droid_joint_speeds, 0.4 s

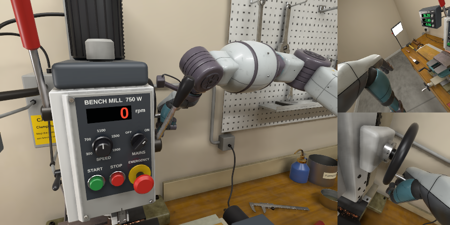R joints 58 116 -17 113 79 -92 105, 520 -691 346, 13 2 -99, 0 -100 -2, 0, tips 48 80 127, 30 53 80, 8 50 80. L joints 155 22 -72 102 89 -107 79, 597 -72 560, 0 0 -100, -100 0 0, 119, tips 21 13 152, 30 -130 154, 6 -130 154. Torso joints 352. Camera 720 -130 599, -34 -90 -27, -94 35 0

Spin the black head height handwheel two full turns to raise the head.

[-0.13, 0.03, 0.23, 0.15, 0.06, -0.13, 0.18, 1.00, 0.002, -0.004, 0.001, -0.001, 0.001, -0.004, 0.000, 0.000, 0.000, 0.00, 0.00, 0.00, 0.00, 0.00, 0.00, 0.00, 0.00, 0.000, 0.000, 0.000, 0.000, 0.000, 0.000, 0.000, 0.000, 0.000, 0.000]
